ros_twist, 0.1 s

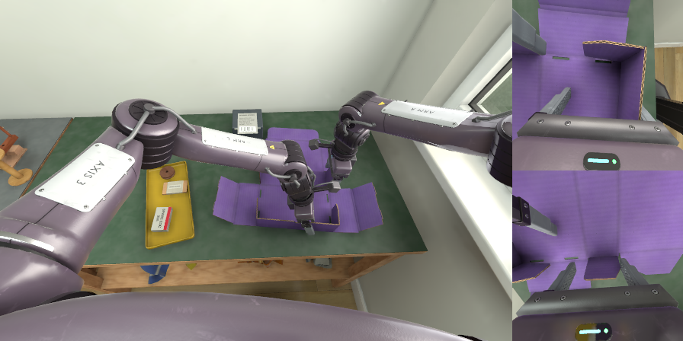R 567 -201 50, 0 0 -100, 100 2 0, 83. L 432 -132 17, 0 -35 -94, -100 -1 0, 99. Base. Head 6 54. Camera 123 9 670, 58 6 -81, 10 -100 0

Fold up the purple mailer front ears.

right_twist: {linear: {x: -0.081, y: -0.004, z: 0.047}, angular: {x: 0.00, y: 0.00, z: 0.00}}
right_gripper: {position: 0.082}
left_twist: {linear: {x: 0.000, y: 0.000, z: 0.000}, angular: {x: 0.00, y: 0.00, z: 0.00}}
left_gripper: {position: 0.100}
cmd_vel: {linear: {x: 0.000, y: 0.000}, angular: {z: 0.00}}
head: {pan: 0.00, tilt: 0.00}
